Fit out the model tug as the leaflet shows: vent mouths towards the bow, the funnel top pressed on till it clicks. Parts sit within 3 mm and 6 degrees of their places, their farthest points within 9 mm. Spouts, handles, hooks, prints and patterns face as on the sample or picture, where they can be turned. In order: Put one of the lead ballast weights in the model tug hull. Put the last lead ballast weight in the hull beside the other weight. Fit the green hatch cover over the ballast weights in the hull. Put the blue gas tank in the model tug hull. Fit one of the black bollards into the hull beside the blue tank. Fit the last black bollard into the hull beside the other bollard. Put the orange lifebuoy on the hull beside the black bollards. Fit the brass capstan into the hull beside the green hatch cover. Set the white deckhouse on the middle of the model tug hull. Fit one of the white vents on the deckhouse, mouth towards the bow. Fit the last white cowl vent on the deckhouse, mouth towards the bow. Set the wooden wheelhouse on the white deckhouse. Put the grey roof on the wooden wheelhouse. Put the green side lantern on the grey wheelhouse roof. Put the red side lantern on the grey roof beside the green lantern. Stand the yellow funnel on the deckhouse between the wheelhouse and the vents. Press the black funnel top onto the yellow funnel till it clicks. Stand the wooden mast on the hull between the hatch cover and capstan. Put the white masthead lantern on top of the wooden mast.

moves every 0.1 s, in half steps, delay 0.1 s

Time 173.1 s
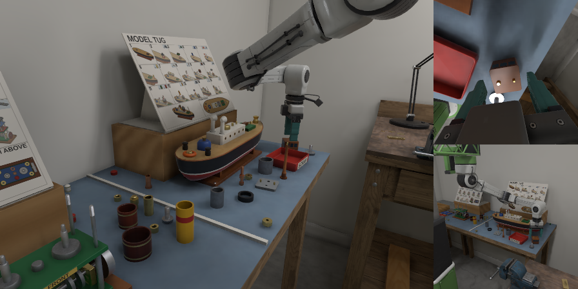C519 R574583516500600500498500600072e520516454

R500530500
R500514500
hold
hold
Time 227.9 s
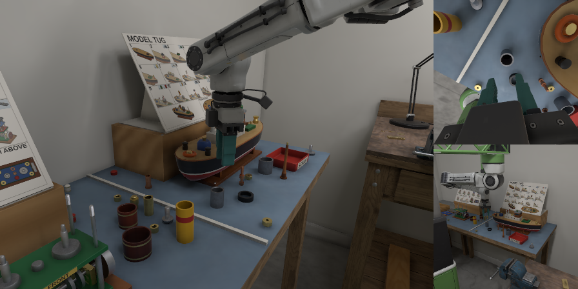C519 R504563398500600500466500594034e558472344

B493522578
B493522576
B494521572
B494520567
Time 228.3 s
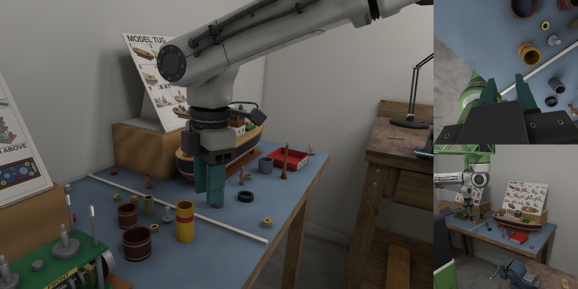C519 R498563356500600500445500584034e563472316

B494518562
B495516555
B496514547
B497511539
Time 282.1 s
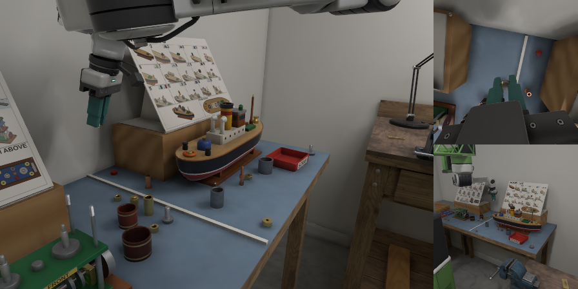C519 R434545420474596505518500598013e477485339

R611486535
R605484545498504499500
R601486557498504499500
R594486565501504498500e473498563
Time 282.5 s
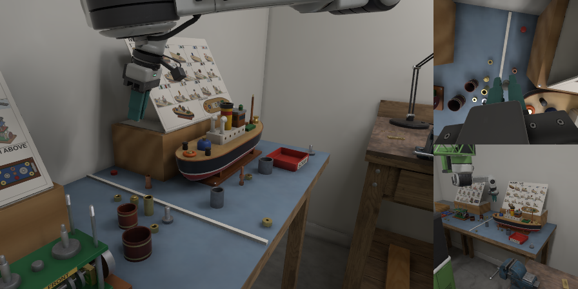C519 R456542428474596505521500598013e475485344

R588484571501504498500
R581482580500504500500
R577484587500504500500
R574486588e477498613
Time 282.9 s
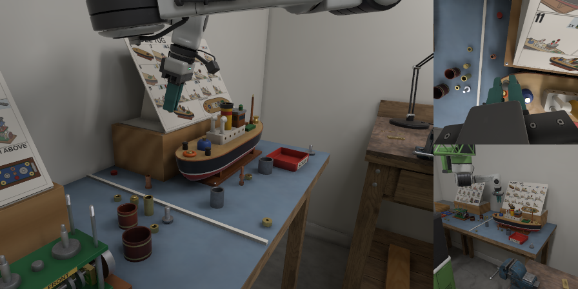C519 R475539443474596506523500597013e469485363

R572484587501504498500e485492615
R570482588e493492618
R570484588500504500500e500488620
R572486589500504500500e505464620
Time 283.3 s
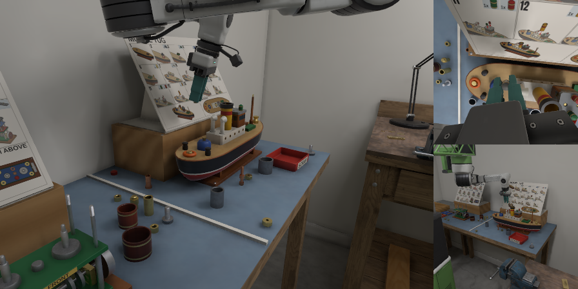C519 R489535462475597506525500597013e467483388

R572484589502504501500e515464619
R572484587e523480613
R572484587500504500500e531492609
R570484587500504500500e540492608
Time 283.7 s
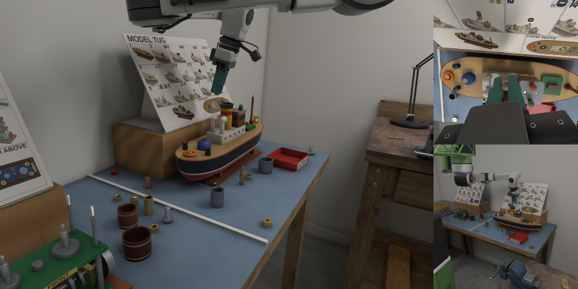C519 R505532481475597507528500596013e472478413

R570484588500504500500e546490604
R570486588e550492597
R568488586503504499500e554488590
R561496575
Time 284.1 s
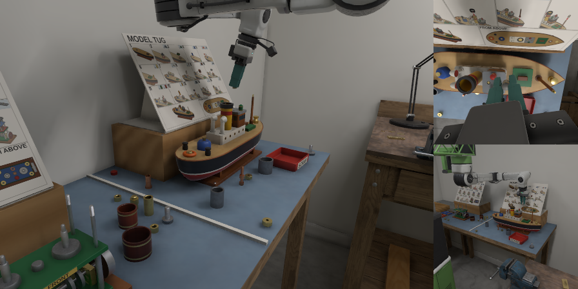C519 R519529499475597507530501595013e482475434

R549506561
R532514538500502500500
R516516520
R506510506
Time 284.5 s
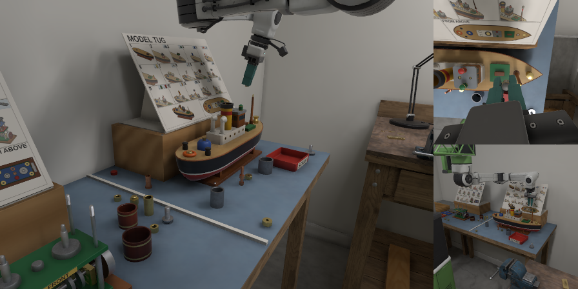C519 R528531510476597508532500595013e489477443

R502504501
hold
hold
hold
R509500505
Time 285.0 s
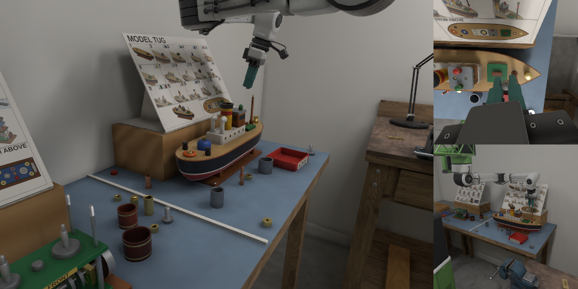C519 R529532511476597508532500595013e489477443

R518504510
R527510515
R527516515
R518518510
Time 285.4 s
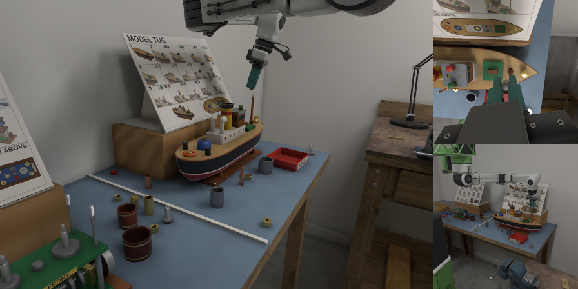C519 R533534513476597508532500595013e493478447

R509518505
R502518501
R500514500
R498508499
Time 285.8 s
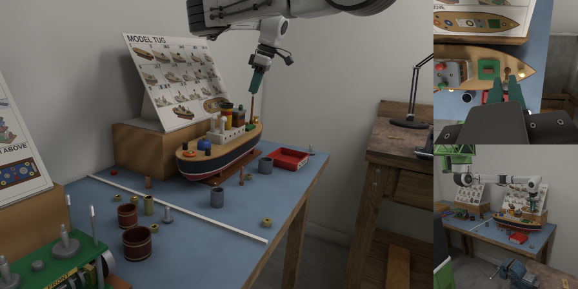C519 R534538514476597508532500595013e494481447

hold
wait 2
R500504500
R500508500
R500510500
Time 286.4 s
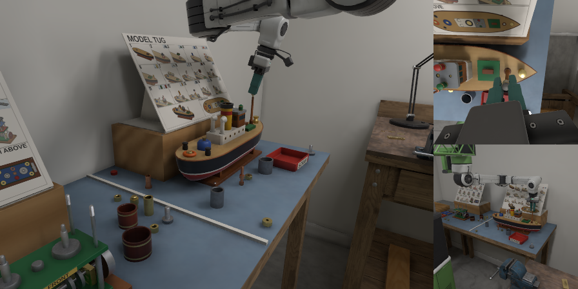C519 R534538514476597508532500595013e494481447

R500510500
hold
R500504500500500500513
hold
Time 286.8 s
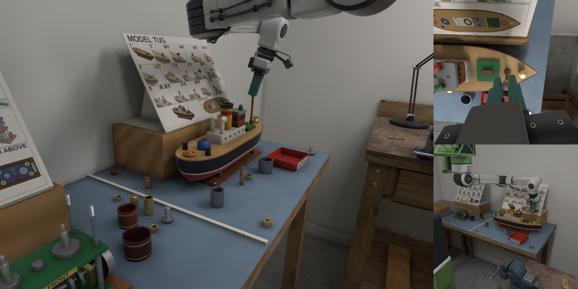C519 R534540514476597508532500595013e494482447

hold
hold
hold
hold
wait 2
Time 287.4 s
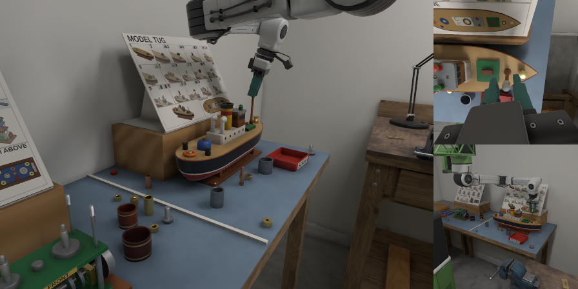C519 R534540514476597508532500595026e494482447

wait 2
R500490500e499484502
R500480500e499482502
R499462496e499480502
R500450487500500500540e491474495
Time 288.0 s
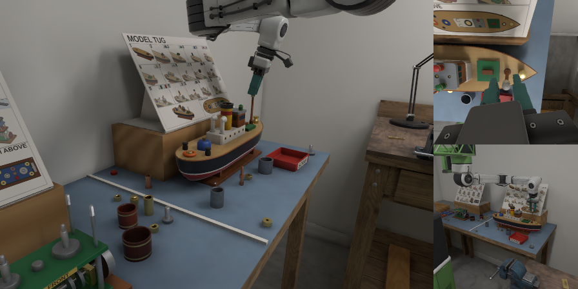C519 R534537514476597508532500595026e494479447

R494444462497500495540
R490450435497500491540e458472456
R484462415496500486540e445466437
R485474405494500485540e444480429
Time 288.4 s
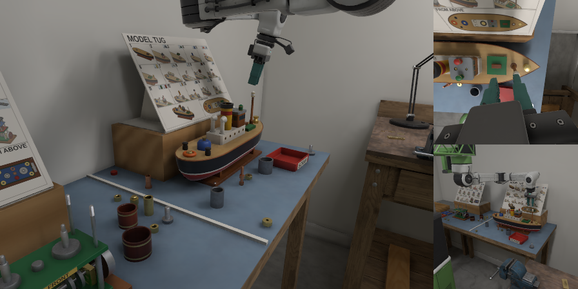C519 R532527504480598507532499595032e486473439

R485482400492500485540e446502423
R485484400494500485540e449496418
R485490400494500485539e451484414
R485492405494500485500e458490412
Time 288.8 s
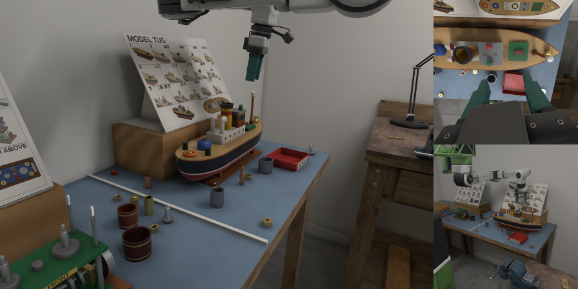C519 R529523484490599504532499595068e475470422

R487502418494500485500e470514425
R490508435496500488500e474518439
R494514460e489518463
R496516482497500497500e497514484
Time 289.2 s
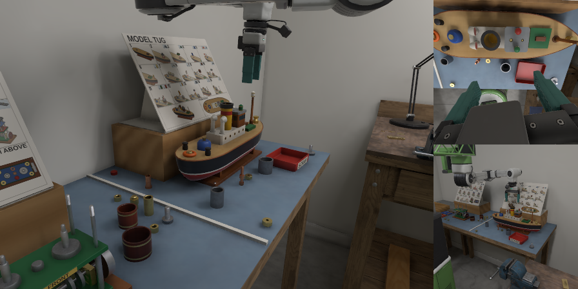C519 R527523468499600501532499595094e470473408

R497510495
R501504498
hold
hold
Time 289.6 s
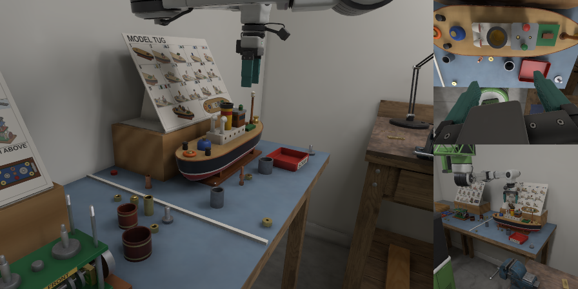C519 R526525467500600500532500595094e470475408

hold
hold
hold
hold
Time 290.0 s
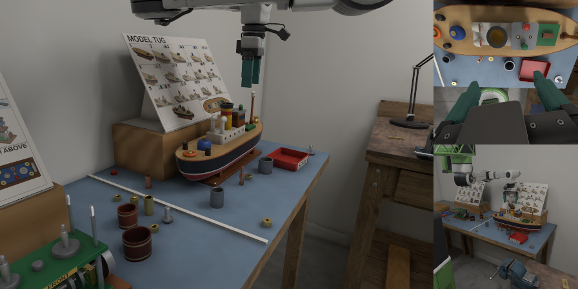C519 R526525467500600500532500595094e470475408

hold
hold
hold
hold
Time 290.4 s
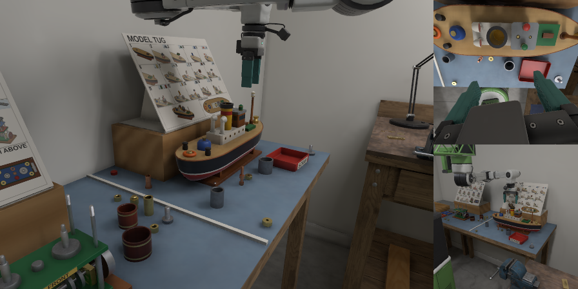C519 R526525467500600500532500595094e470475408

done
